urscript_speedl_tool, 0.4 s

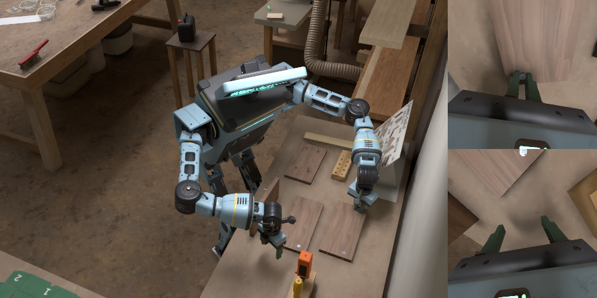R 111 1457 998, 1 100 0, 59 0 -81, 76. L 504 1502 1217, 0 100 0, -70 0 71, 13. Base. Camera 2312, -3 68 73, 100 5 0

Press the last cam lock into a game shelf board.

speedl(in_tool([0.000, 0.000, 0.000, 0.00, 0.00, 0.00]), a=5) # right
rq_move(79) # right
speedl(in_tool([0.003, -0.009, 0.000, 0.00, 0.00, 0.00]), a=5) # left
rq_move(255) # left
set_base([0.000, 0.000, 0.000])
